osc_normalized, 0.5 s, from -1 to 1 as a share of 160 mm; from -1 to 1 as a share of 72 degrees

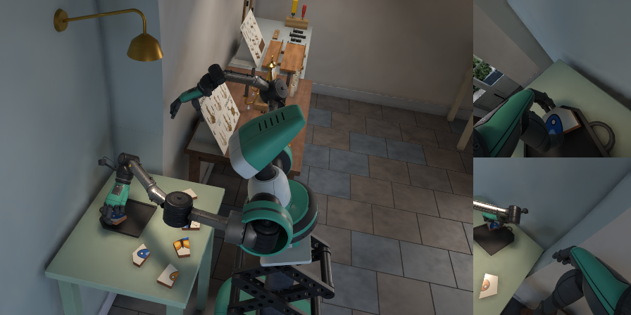R 434 -258 331, -1 0 -100, 100 0 -1, 96, tips 15 -12 123, 21 106 124, 4 106 125, -13 107 122, -28 104 102. L 654 57 46, 2 4 -100, -18 -98 -5, 47, tips 15 -15 124, 23 -78 125, 6 -78 125, -10 -43 56, -22 -42 51. Base. Camera 186 1294 1294, 2 -81 -59, -99 -9 10

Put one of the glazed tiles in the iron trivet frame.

[0.000, 0.000, 0.000, 0.000, 0.000, 0.000, -1.00, 0.000, 0.000, 0.000, 0.000, 0.000, 0.000, 0.000, 0.000, 0.000, 0.000, 0.000, 0.000, 0.000, 0.000, 0.000, 0.003, 0.000, -0.033, 0.008, -0.005, -0.006, 0.32, 0.000, 0.000, 0.000, 0.000, 0.000, 0.000, 0.000, 0.000, 0.000, 0.000, 0.000, 0.000, 0.000, 0.000, 0.000, 0.000, 0.000, 0.000]
